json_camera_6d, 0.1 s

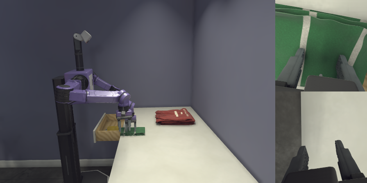R -83 239 1155, 3 98 21, 97 -8 23, 51. L -56 327 1536, 4 99 16, -100 3 3, 60. Base. Camera 1456, -3 -98 -21
{"right": {"position": [-0.083, 0.239, 1.155], "rotation": [-0.238, -0.195, 0.951, 0.971, -0.080, 0.227], "gripper": 0.051}, "left": {"position": [-0.056, 0.327, 1.536], "rotation": [-0.025, 0.157, -0.987, -0.999, 0.034, 0.030], "gripper": 0.060}, "base": [0.000, 0.000, 0.000]}

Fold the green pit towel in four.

{"right": {"position": [-0.083, 0.239, 1.155], "rotation": [-0.239, -0.194, 0.951, 0.971, -0.080, 0.227], "gripper": 0.051}, "left": {"position": [-0.076, 0.327, 1.540], "rotation": [-0.025, 0.158, -0.987, -0.999, 0.030, 0.030], "gripper": 0.060}, "base": [0.000, 0.000, 0.000]}
